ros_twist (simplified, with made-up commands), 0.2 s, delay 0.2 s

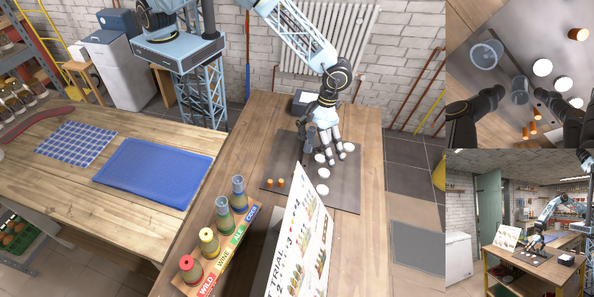R 79 806 82, 14 -5 -99, 30 95 -1, 48, tips 0 -37 176, 30 122 159, 0 35 178, -30 125 157. Base. Camera 742 1009 776, -47 -48 -74, -65 76 -8

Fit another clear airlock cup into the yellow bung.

twist: {linear: {x: 0.000, y: 0.000, z: 0.000}, angular: {x: 0.00, y: 0.00, z: 0.00}}
gripper: {position: 0.028}
thumb: {thumb_x: 0.000, thumb_y: 0.033, thumb_z: 0.000}
index: {index_x: 0.000, index_y: 0.000, index_z: 0.000}
middle: {middle_x: 0.000, middle_y: -0.034, middle_z: 0.000}
ring: {ring_x: 0.000, ring_y: 0.000, ring_z: 0.000}
cmd_vel: {linear: {x: 0.000, y: 0.000}, angular: {z: 0.00}}
